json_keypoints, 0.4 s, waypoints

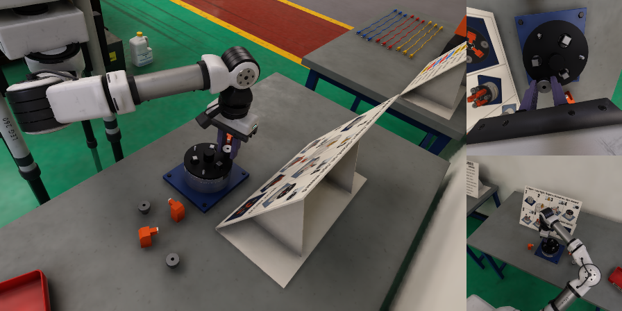R 716 182 941, 0 0 -100, -98 -20 0, 26. Base. Camera 1065 -232 1467, -44 55 -71, 70 70 12
{"arm": {"points": [715.1, 182.7, 1061.5, 738.0, 187.0, 941.5, 693.1, 177.7, 941.4]}, "base": [0.0, 0.0, 0.000]}

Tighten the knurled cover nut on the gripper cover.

{"arm": {"points": [714.4, 183.6, 1061.5, 745.1, 179.2, 941.7, 684.8, 187.2, 941.4]}, "base": [0.4, -0.5, 0.000]}
